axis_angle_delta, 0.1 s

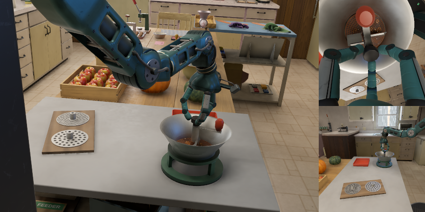R 589 -171 983, -16 11 -98, -82 54 20, 33, tips 0 -27 152, 20 12 153, -20 12 153. Base. Camera -359 -354 1430, 87 28 -40, 33 -94 5

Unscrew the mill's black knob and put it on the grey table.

position: 0.0 -0.1 0.3; rotation: -0.01 -0.03 -1.00 14.0; gripper: 4.2; thumb: 0.0 -0.5 0.0; index: 0.6 0.3 0.0; middle: -0.6 0.3 0.0
base: 0.0 0.0 0.0
